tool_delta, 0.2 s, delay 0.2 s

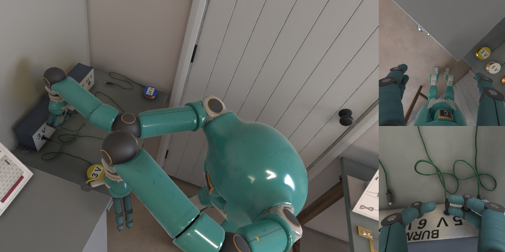R -309 924 725, 0 100 0, -34 0 -94, 21, tips 0 -20 130, 12 19 131, -12 18 131. L -40 713 331, 0 100 0, -39 0 92, 126, tips 0 75 145, 12 -74 147, -12 -74 147. Base. Camera 986, 16 75 65, 98 -21 0

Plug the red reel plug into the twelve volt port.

R502408506501500512499t500500500i500500499m500500500 B500500500
